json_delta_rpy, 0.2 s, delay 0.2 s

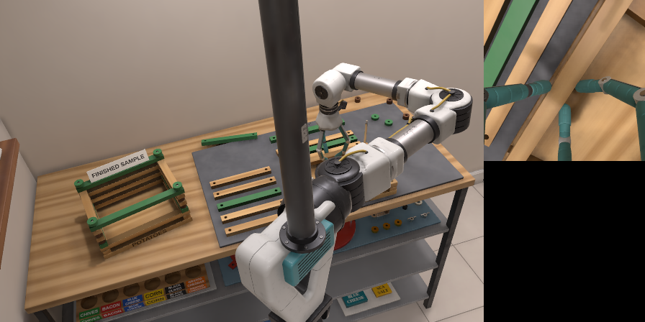R 317 -570 64, -1 -5 -100, -86 50 -2, 30, tips 0 -24 199, 20 11 199, -15 9 200. Base. Camera -364 437 1144, 56 -50 -66, -73 -68 -11

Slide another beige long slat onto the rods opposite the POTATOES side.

{"arm": {"position": {"x": 0.4, "y": 0.1, "z": 0.3}, "grip": 0.18, "thumb": {"thumb_x": 0.0, "thumb_y": -1.5, "thumb_z": 0.0}, "index": {"index_x": 1.8, "index_y": 2.5, "index_z": 0.4}, "middle": {"middle_x": -2.1, "middle_y": 2.1, "middle_z": 0.2}}}
